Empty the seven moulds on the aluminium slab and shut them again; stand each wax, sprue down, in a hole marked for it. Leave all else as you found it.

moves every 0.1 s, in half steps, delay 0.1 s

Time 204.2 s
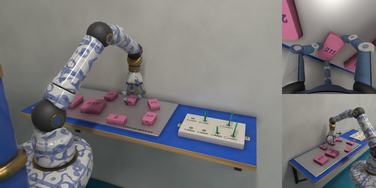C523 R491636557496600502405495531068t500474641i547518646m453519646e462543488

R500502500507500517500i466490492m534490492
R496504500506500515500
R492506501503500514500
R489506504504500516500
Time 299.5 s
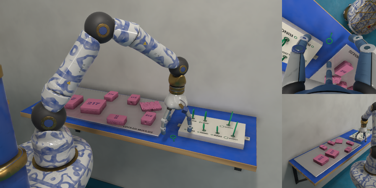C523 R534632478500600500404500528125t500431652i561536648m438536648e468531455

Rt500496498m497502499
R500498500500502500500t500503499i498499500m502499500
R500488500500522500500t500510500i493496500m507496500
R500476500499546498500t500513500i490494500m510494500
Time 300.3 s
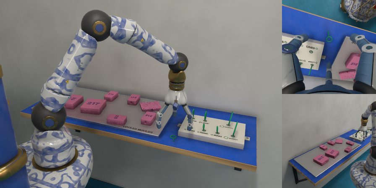C523 R534628478500600500426500568117t500434647i558533647m442533647e465530456

R498496501498582501500t500505500i490494500m510495500
R500498500500582500500t500507500i490494500m510494500
R500500500500582500500t500508500i490494500m510494500
R500500500498582501500t500509500i490494496m510494498
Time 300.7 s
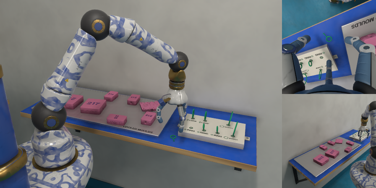C523 R534627478500600500480500598095t500439647i545526647m454527647e464530459

R500500500498582501500t500509500i490494492m510494494
R500500500499580498500t500508499i490494488m510494489
R500502500499580498500t500508500i490494490m511494488
R500502500500582500500t500510494i490494493m510495491
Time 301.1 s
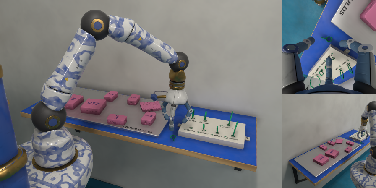C523 R534627478500600500540500591067t500450647i532518639m467519641e463530463

R500504500500582500500t500512490i492495497m509495496
R500504500498582501500t500512488i498499499m502498499
R500504500498582501500t500512491i497499500m504497500
R499504498499582498500t500509495i498499500
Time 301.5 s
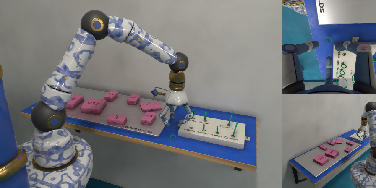C523 R534628478499600500586501551043t500465638i523513633m477513633e463531466

R499504498499582498500t500507498
R500506500499582498500t500498502i498499499m502499499
R500508500500580500500t500499500i492495495m508496495
R498508501500580500500t500498499i500500499m500501500
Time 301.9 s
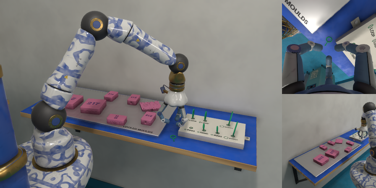C523 R534629478500600500600500491034t500473633i521512633m479512633e462532470

R500508500500582500500t500505499i501501501m498501501
R500510500497582499500t500504499
R499512498497582499500
R500514500499582498500
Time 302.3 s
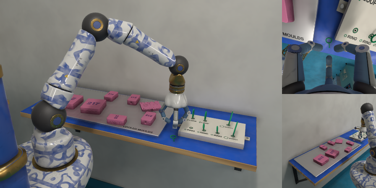C523 R534631478500600500581501441032t500474633i519511632m480511632e462534474

R500516500500582500500i501500500
R500522500500580500500
R499534498499566498500
R497546499499548498500
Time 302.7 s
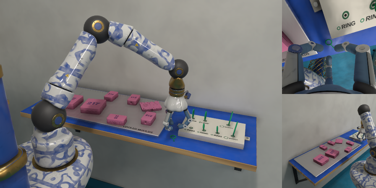C523 R534635478499600500525501403032t500476632i521512632m479512633e462537480

R497534499500526500500
R500512500500508500500
hold
hold
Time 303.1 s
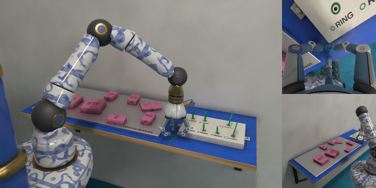C523 R534642478500600500502500400032t500476632i521512632m479512633e464540483

R500502500
R501506502
R503510501
R503510501500498500500
R501510502
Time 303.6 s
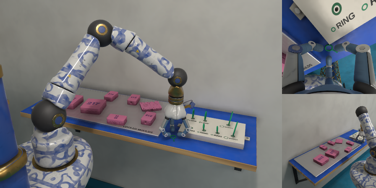C523 R534643478500600500502500400032t500476632i521512632m479512633e464541483

R501510502
R500512500
R500512500
R498510501
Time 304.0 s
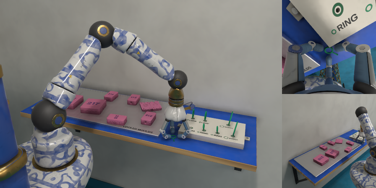C523 R535645478500600500503500400032t500476632i521512632m479512633e465542484

R498506501
R500500500
hold
hold
hold
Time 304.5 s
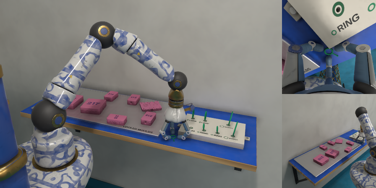C523 R535646478500600500503500400032t500476632i521512632m479512632e466542484

hold
Ri500501501
Rt500504501i497499501m503498501
Rt500509500i492496500m508496500
R498502501502500499500t500501499i498499499m502499499
Rt500501499i498499498m502499498
R500502500500500500500t500500499i498499499m502499499
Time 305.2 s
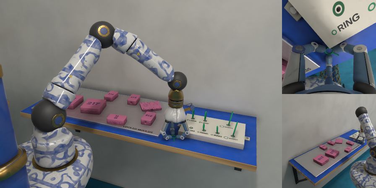C523 R534646479500600501503501400021t500481632i516510632m484509632e465542484

Rt500502500i498499500
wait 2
R500500500
hold
R500498500
hold
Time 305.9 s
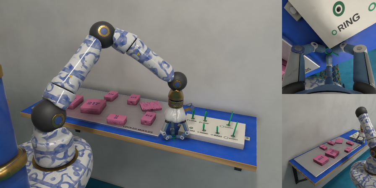C523 R534646479500600501503501400021t500481632i516509632m484509632e465542484

Rt500501500i498499499
hold
R500498500
R500494500t500501500
